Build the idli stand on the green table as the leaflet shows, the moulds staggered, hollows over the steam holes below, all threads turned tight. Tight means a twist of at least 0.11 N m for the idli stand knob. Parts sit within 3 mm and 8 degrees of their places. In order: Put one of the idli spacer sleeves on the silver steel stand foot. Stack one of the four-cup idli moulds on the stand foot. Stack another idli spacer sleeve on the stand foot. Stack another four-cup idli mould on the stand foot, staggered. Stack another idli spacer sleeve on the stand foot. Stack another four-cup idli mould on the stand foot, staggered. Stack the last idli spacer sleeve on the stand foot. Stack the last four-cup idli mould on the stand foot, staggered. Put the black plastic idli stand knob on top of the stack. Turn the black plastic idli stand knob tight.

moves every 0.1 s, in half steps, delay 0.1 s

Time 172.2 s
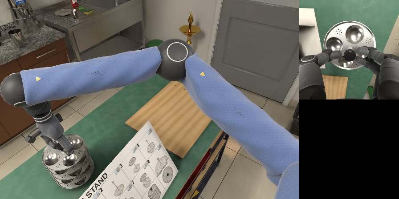C543 R406672371501600500415501552037t500470659i515529660m485528660e515579376

R502496500498394500500
R500498500498394500500e503470474
R500500500500394500500
R500498500500394500500
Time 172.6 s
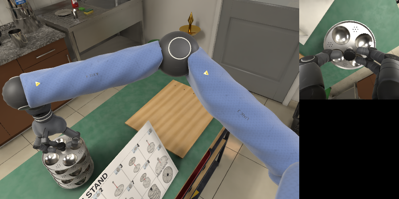C543 R406672372501600499403501478037t500470659i515529660m485528660e516571371

R500496500500394502500e503470472
R500498500498394502500
R500496498500394500500
R498498498500396500500e499472463
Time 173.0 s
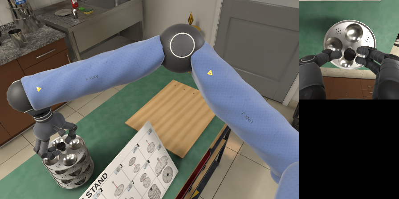C543 R405671372501600500446500416037t500470659i515529660m485528660e517564364

R498498498500396502500
R498498498498394502500
R498498498498396500500
R498498498500402500500e497480461
